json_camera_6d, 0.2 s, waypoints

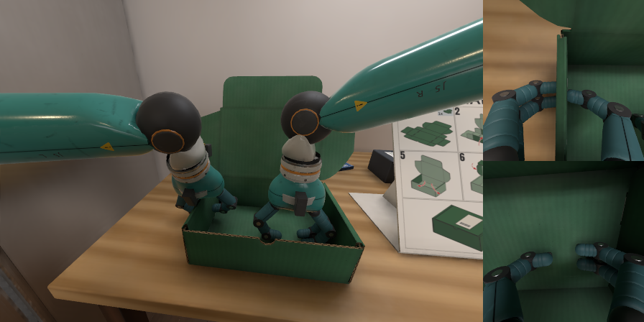R 91 156 333, 0 92 39, 99 6 -12, 30, tips 0 -23 125, 12 23 126, -12 25 126. L -67 108 385, 7 65 75, 99 6 -15, 8, tips 0 12 130, 12 -13 131, -12 -13 131. Base. Head 8 23. Camera 271, 0 -92 -39
{"right": {"position": [0.091, 0.156, 0.333], "rotation": [0.134, -0.390, 0.911, 0.991, 0.056, -0.122], "gripper": 0.030, "thumb": [0.000, -0.023, 0.125], "index": [0.012, 0.023, 0.126], "middle": [-0.012, 0.025, 0.126]}, "left": {"position": [-0.067, 0.108, 0.385], "rotation": [0.143, -0.756, 0.639, 0.987, 0.060, -0.150], "gripper": 0.008, "thumb": [0.000, 0.012, 0.130], "index": [0.012, -0.013, 0.131], "middle": [-0.012, -0.013, 0.131]}, "base": [0.000, 0.000, 0.000], "head": [0.139, 0.401]}

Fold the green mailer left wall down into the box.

{"right": {"position": [0.092, 0.170, 0.335], "rotation": [0.130, -0.383, 0.914, 0.991, 0.055, -0.118], "gripper": 0.041, "thumb": [0.000, -0.030, 0.129], "index": [0.012, 0.028, 0.130], "middle": [-0.012, 0.028, 0.130]}, "left": {"position": [-0.066, 0.107, 0.385], "rotation": [0.138, -0.770, 0.624, 0.988, 0.064, -0.139], "gripper": 0.000, "thumb": [0.000, -0.003, 0.119], "index": [0.012, 0.000, 0.124], "middle": [-0.012, -0.001, 0.126]}, "base": [0.000, 0.000, 0.000], "head": [0.137, 0.401]}
